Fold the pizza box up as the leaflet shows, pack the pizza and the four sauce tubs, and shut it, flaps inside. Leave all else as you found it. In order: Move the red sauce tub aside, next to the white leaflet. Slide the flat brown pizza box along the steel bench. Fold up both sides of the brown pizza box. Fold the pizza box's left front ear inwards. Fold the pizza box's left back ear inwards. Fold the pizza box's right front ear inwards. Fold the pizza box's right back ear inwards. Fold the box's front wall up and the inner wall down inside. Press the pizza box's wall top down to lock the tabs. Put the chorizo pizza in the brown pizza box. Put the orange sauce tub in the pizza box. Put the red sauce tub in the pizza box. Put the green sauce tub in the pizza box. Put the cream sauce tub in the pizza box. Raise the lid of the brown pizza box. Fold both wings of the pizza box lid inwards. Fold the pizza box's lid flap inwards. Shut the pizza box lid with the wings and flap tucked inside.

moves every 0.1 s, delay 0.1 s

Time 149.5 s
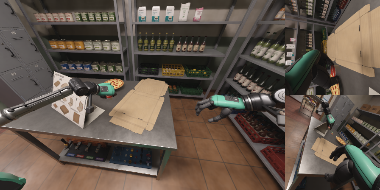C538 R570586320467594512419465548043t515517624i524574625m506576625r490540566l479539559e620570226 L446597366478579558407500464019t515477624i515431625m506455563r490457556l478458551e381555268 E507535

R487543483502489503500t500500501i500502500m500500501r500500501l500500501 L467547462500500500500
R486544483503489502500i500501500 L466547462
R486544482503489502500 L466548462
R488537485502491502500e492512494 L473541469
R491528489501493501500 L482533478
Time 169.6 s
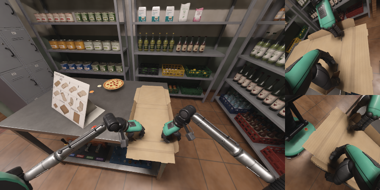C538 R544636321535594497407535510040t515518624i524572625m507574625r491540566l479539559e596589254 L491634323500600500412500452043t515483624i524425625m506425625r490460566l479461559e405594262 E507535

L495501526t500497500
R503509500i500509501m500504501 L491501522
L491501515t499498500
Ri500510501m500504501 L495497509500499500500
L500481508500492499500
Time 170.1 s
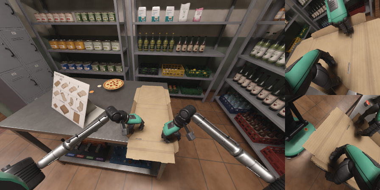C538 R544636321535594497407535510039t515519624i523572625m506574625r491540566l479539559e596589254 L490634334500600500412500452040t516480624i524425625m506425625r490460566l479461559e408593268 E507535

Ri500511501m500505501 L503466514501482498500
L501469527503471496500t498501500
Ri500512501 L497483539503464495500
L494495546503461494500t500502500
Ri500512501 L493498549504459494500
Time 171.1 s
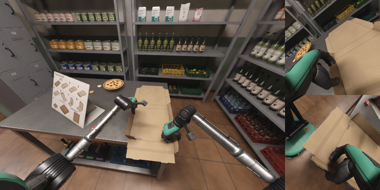C538 R544635321535594497407535510040t515519624i523573625m506575625r491540566l479539559e596589254 L486621368509599514499514401042t515482624i524425625m506425625r490460566l479461559e429599274 E507535

Ri500515501 L495501548503459495500e531474539
L493503548504460496500e528464544
L492509546504462496500e538462539
Ri500516500 L495526532503473498500e537474523
Rt500500501 L499544516502487499500e528488509
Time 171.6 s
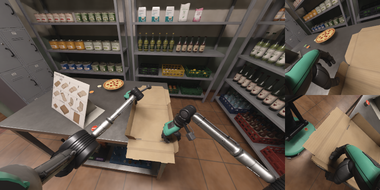C538 R544636321535594497407535510040t515519624i524573626m507575626r491540566l479539559e596589254 L482623391505597524563516424042t515482624i524425625m506425625r490460566l479461559e447587291 E507535

Rm500505501 L500540504
L502519502500500500500
Rt500500499i501516500 L516505500500504501500
Ri501516501 L532500499500509503500
L537500493500514504500
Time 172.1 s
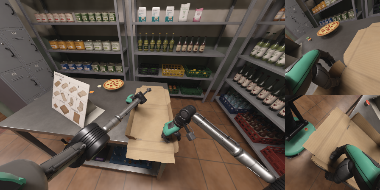C538 R544636321535594497407535510041t515518625i523574625m506575625r491540566l479539559e596589254 L484635395503596526571516431042t515482624i524425625m506425625r490460566l479461559e456584293 E507535

L532499486500515504500
Ri502516501 L521500479500513503500
Ri502516501m500504501 L514500477500508502500i500502500
L506501475500504501500i500501500
L499501474m500503499
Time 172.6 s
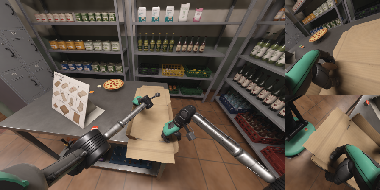C538 R544636321535594497407535510041t515518624i523575625m507575625r491540566l479539559e596589254 L497634387503596526554521418043t515482624i523425626m506423626r490460566l479461559e455589288 E507535

Ri502517501 L490501475e477516485
L484502478m500503499
L481503485
L483503491
Rm499503501 L488502497
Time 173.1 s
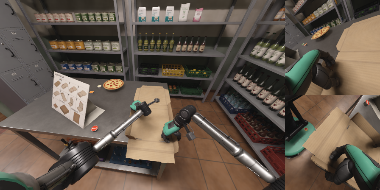C538 R544636321535594497407535511042t515518624i524575625m507576625r491540566l479539559e596589254 L492635375503596526553521418041t515482624i523425626m506426625r490460566l479461559e445596281 E507535

L495499499
L503481503m500500501
L510461506m500499501
Rt499501500 L511464506
Ri502518501 L506484503m500499500
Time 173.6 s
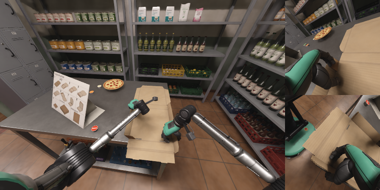C538 R544636321535594497407535511042t515518624i524575625m506576625r491540566l479539559e596589254 L491627375503596526553521418041t515482624i523425626m506426625r490460566l479461559e443596281 E507535

hold
Rm500502501
hold
hold
Rm501502501
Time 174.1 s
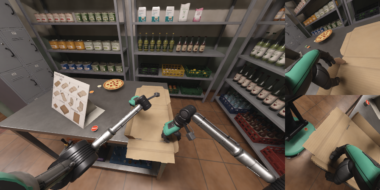C538 R544635321535594497407535511041t515518624i524574625m506576626r491540566l479539559e596589254 L492623375503596526553521418041t515482624i523425626m506425625r490460566l479461559e445595282 E507535

L501501502
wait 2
Ri502519500m500501500 L500501502
Rt500501500
hold
L499501499499507501500t500505500i500495500m500495500
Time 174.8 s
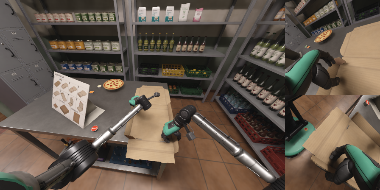C538 R544635321535594497407535511041t515518624i524575625m506576625r491540566l479539559e596589254 L492623376503596526553521418041t515482624i523425626m506425625r490460566l479461559e445595283 E507535

L497501493497521504500t500510500i500489500m500489500e471501496
L494502488495534506500t500515500i500485500m500485500
L493501486494539507500t500517500i500483500m500483500
Rm500500501 L494502486494540507500t500514500i500487500m500487500
L495501486495541507500
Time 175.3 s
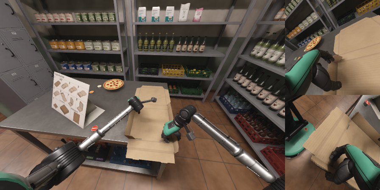C538 R544636321535594497407535511041t515519624i524575625m506576625r491540566l479539559e596589254 L491624371504598520517519403072t515496625i524409626m506409626r490460566l479461559e431595281 E507535

L495501486495541507500
L495500486495541507500e464478505
Rt501500501i502519501 L495500486494541507500
Rm501500500 L494501486494541507500
Ri501520501 L495501486494541507500
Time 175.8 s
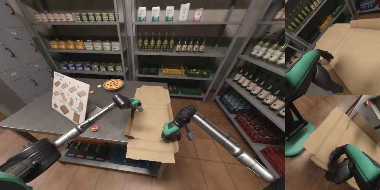C538 R544635321535594497407535511041t515518625i524575625m506575626r491540566l479539559e596589254 L488624363501600509449508415088t515505624i524402626m506402626r490460566l479461559e413587282 E507535

Rt500501500 L495501485494540507500
Rm499500500 L496501485494540507500
Rt500501499i502520499 L496501485494541507500
Rt500501499 L496501486494541507500
Ri502521499 L496501485494541507500
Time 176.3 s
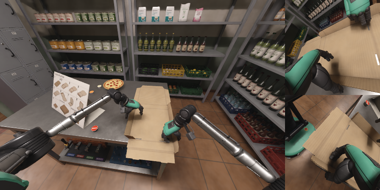C538 R544635321535594497407535511041t515518625i523574626m506575626r491540566l479539559e596589255 L485624355492600503406493467088t515505624i524402626m506402626r490460566l479461559e410579287 E507535

L497505488495534506500
Rt500501500 L498514493497519503500
L500523499
Rm500501500 L500527501
Ri502520501 L504522501500500501500
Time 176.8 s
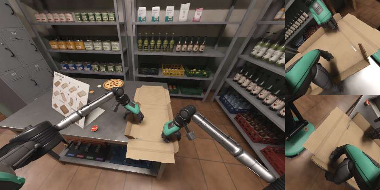C538 R544635321535594497407535511041t515519624i524575625m506575625r491540566l479539559e596589254 L483629349485599502402485511088t515505624i524402626m506402626r490460566l479461559e415578291 E507535

Rm501501500 L511513500500500502500
L519505500500500502500
L522501500500500503500
L519503499
Rm499500500 L511506500t500495501
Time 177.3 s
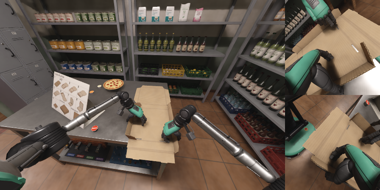C538 R544635321535594497407535511041t515519624i524575626m507576625r491540566l479539559e596589255 L489635349482598502402482511092t515509623i524402626m506402626r490460566l479461559e421579292 E507535

Rt499500500 L504510500t500493502
Ri502521500 L501511501t500493502
L500510501t500492502
Lt500491502
Ri503521500 L499509501t500491501m499497500
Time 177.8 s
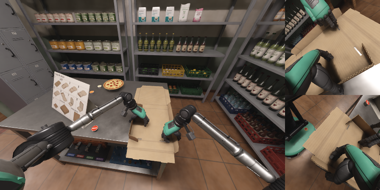C538 R544635322535594497407535511042t514518624i523575626m506576625r491540566l479539559e596589255 L492637349482598503402482511091t515508624i524402626m507404625r490460566l479461559e423580293 E507535

Lt500491501
Rt501500500
R502510499500501499500 Lt500493501m499496501
R503508495502510505500
R505505490504521511500t500501500 Li500500499
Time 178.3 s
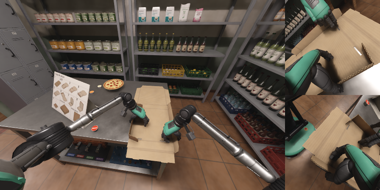C538 R544635321535594497407535511042t515518624i524575626m506576625r491540566l479539559e596589255 L492637349483599502402483511087t515504624i524401626m507403625r490460566l479461559e423580293 E507535

R506502487506528515500
R506499486506529516500i503518499 Lm498495501
R506497486507529516500 Lt499494502
R504494488507528515500i499489500 Li500500501m498494502
R490495492505519511500i498482500 Lt499494502
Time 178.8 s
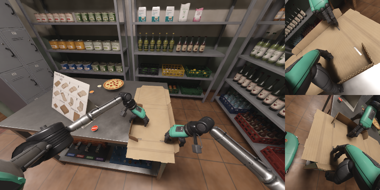C538 R546635315510599497415510552051t515519624i526595625m506576625r491540566l479539559e605590234 L492637349483599502402483511087t515505624i524401625m507403625r490460566l479461559e423580292 E507535

R474498499502509505500i498483500 L500509500m498494501
R466500508
R469500516i499496500
R478500523 Lt500492502m498494501
R486500528
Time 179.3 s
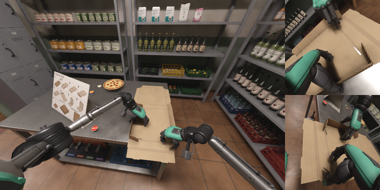C538 R535633316500600501425499567042t515518625i524576626m506576625r491540566l479539559e601594231 L492637349483599503402483511089t515506624i524402626m506402625r490460566l479461559e423580292 E507535

R496500530 Lt500495501i500499500m499497500
R504501528 Lt501492501i500502500m500502500r500499499
R512501525 Lt501486502i500506501m500506500r500500497l500500497
R516501521 Lt501481503i500508502m500508501
R513500514 Lt500487502i499505501m499505501r500500497
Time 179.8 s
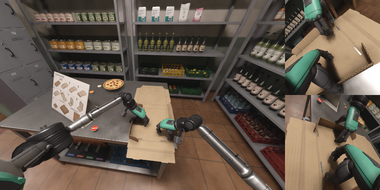C538 R533633328500600501425500566042t516518625i523575626m506576625r491540566l479539559e595596242 L492637349483599503402483511088t515506624i524402626m507403625r490460565l479461559e423580292 E507535

R507499507500501500500 Lt500491502i499503501m499502501r500500497l501499498
R502484507501507501500 Lt500497501i499502500m500498500r500500497l501499498
R500467513502516502500 Lt500499500i500501500m500497500r500500497l500499498
R504468526503527503500 Lt500499500m500496500r500499499l500500498
R510482537504535504500e480510507 Lt500499500l500500499
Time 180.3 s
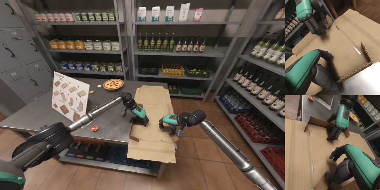C538 R536627333499600502432498574041t516519625i523575626m506576625r491540566l479539559e595595244 L492637349483599502402483511084t515505625i524402626m506408625r490460560l479460555e423580292 E507535

R516495544504540505500 Li500499500m500495500r500499501l500500501
R517499545505541505500 L499508499500500503500t499500500r499499502l500501502
R518500546505541504500t500499500 Lr500500503l500501503
R518500546505541504500
R518499547505541504500 Lr500500502
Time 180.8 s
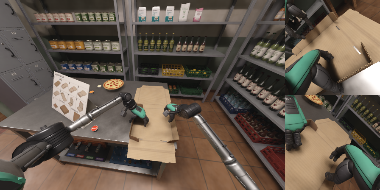C538 R543622353494599511491488599041t515519624i523575626m506576625r491540566l479539559e583600249 L492637349483599502402483511086t515506624i524402626m506406625r490459562l478460556e423580292 E507535

R517501546505541504500e471492532 Ll501500501
R516501546505541504500e485480540 Lt500499500r500500501
R517502545505541504500e492469547 Lm500496500
R518503544505539504500e484465547 Lt500499500l500500501
R518504543504537504500e470463545 Lr500500501
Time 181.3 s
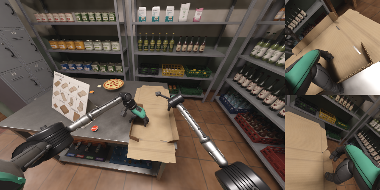C538 R551621376497598522557484580042t515518624i523575626m506576625r491540566l479539559e571594267 L492637349484599502402483511087t515506624i524402626m506406625r490459564l479461557e423580292 E507535

R513518533503528503500
R507539519502517501500
R504543506501507500500
R502526501 Lt500499501
R491508502500497499500
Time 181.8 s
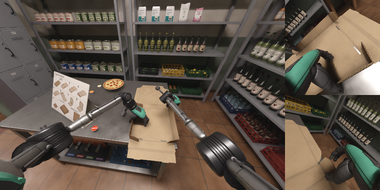C538 R557632389503596526585484550042t515518624i523575626m506576625r491540566l479539559e558581281 L492637349484599502402484511088t515507624i524402626m506405625r490459565l479461558e423580292 E507535

R473502505500493498500e490492505
R463501503499488497500e493497502 Lt500494501m500498501
R465501495499485496500e503509493 Lt500490502i499502500m500501500r500500499l500500499
R472502485499486496500e511520485 Lt500486503i499505501m500503501r500500497l500500497
R479501480500490498500e513520483 Lt500489502i499504501l501500497
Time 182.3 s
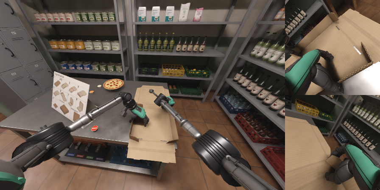C538 R545634389503596526576481561042t515518624i523576626m506576625r491540566l479539559e556581281 L492637349484599502402483511087t515506625i524402626m506405625r490459564l479461558e423580292 E507535

R487501477500494499500m500499500 Lt500493501i500502500m500501500r500500497
R494501474m500498500 Lt500494501r500500497l501499498
R502501473m501497499 Ll500499498
R510501474 Lt500497501i500501501m500499501r499499498
R515502478 Lt500498501
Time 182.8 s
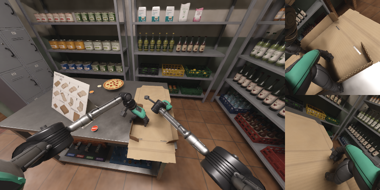C538 R539634377503596527569478569042t515518624i523575626m506576626r491540566l479539559e563591272 L492637349483599502402483511086t515504625i524402625m506405625r491459560l479460554e423580292 E507535

R516502485 Lt500498500i499500500m500498500r500500501l500500501
R512501492m499499500 Lt500496501m500499501r500500502
R508501497 Lt500490501i499503500m500501500r500500501
R500487501499500500500 Lt500490502m500502501r500499498l500499499
R493465507 Lt500493501i500502500m500500501l500499498
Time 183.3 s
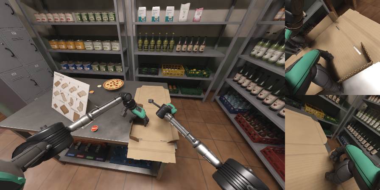C538 R545634370503596527570478568041t515518624i523575626m506574625r491540566l479539559e570595265 L492637349483599502402483511086t515505625i524402626m506405625r490459560l478460555e423580292 E507535

R490461509 Lt500497501i500501501m500499501
R494478505m500501501 Lt500498500r500500501l501501500
Lt500499500i499500500m500498500l501501502
Rm500501500 Lr500501502
Li500499499r500501502l500501502
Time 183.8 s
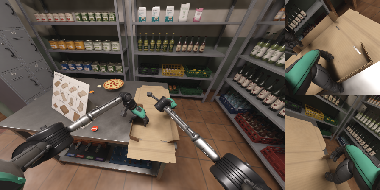C538 R542623372503596526570479569041t515518624i523575626m506575626r491540566l479539559e568593269 L492637349484599502402484511085t515505625i524403626m506405625r490458559l479460554e423580292 E507535

Lt500500501i500499500r500501502l500501502
Lm500497500r500500502
R500501502 Lr500500502l500500502
R500501503 Lt500495501m500499501
Lt500491502i500503501m500501501r499500500l501500500
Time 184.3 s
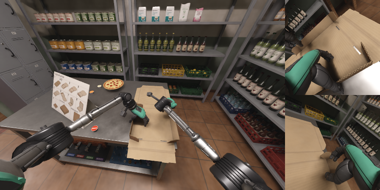C538 R542623372503596527570479569041t515518624i523575626m506575625r491540566l479539559e568593269 L492637349483599502402483511089t515508624i524402626m506405625r490459563l478461557e423580292 E507535

R501501502 Lt500488502i499504501m500503501r500500497l501499498
Lt500490502m500502501
Lr500500497l501499498
R502500498500497500500t500497500i500503500m500503500 Lt500493501i500503500m500501500r500500497l500500498
R507498488498483498500t500491500i500509500m500509500e530503486 Ll500500498
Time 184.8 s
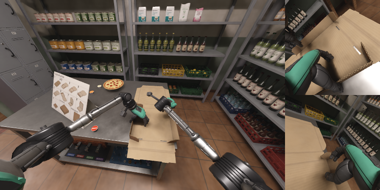C538 R542623372503596527570479569041t515518624i523575626m506575625r491540566l479539559e568593269 L492637349484599502402483511086t515505625i524402626m506405625r490459560l479460555e423580292 E507535

R512495476497469497500t500486500i500514500m500514500e552502473 Lr500499498l500500498
R516494470496461496500t500483500i500517500m500517500e562497467 Lt500496501i500502501m500500501l500499498
R515493468496459496500t500485500i500515500m500515500e561488467 Lt500498501i500501501m500499501l500499500
R515493469496458496500 Lt500499500r500500501l500500501
R514492469496458496500 Li500500499m500498500r500500503l500501502
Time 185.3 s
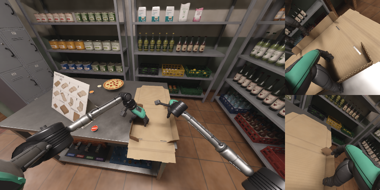C538 R547620361497597523529479593080t515499625i524595626m506595625r491540566l479539559e590592257 L492637349484599502402483511087t515506625i524403626m506405625r490458558l478459552e423580292 E507535

R515492469496458496500 Lt500492501i500502500m500501500
R515494468497459497500 Lt500490501i499503500m500502500r499500500l501500500
R515495466497459498500 Lt500494501i499502500m500500501r499499498l500499499
R515496463498458499500 Lt500498501i500501500m500499500
R515499459499458501500 Lt500500501r500500499
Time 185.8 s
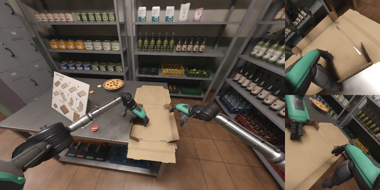C538 R554617345493599514460485590088t515495625i524599626m506598625r491540566l479539559e613576245 L492637349484599502402484511083t515502625i524402626m506406625r490458559l478459553e423580292 E507535

R515504452501459504500 Li500500501m500498500r500501502l501501501
R514512443504462510500 Lt500498500l501501502
R513519436506465515500 Lt500495501r500501503l501501503
R512526434507469519500 Lt500491502i499503500m500501501r500500501l501500501
R511531438508474522500 Lt500489502i499504500m500503501r500499498l500499499
